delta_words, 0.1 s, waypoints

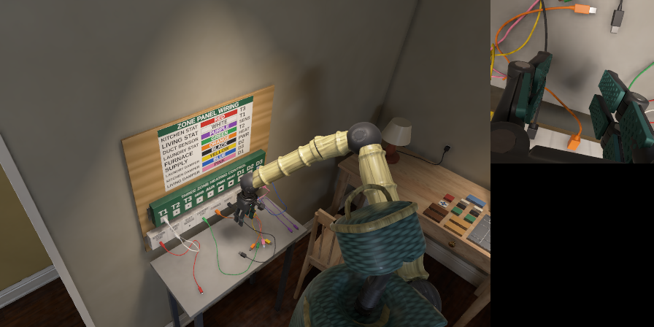R 51 1161 1046, -7 99 7, -71 0 -70, 54. Camera 1332, 3 63 78, 100 -5 0

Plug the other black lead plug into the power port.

R right 12 down 35 near 67 tipnear 1 ccw 2 tipright 1
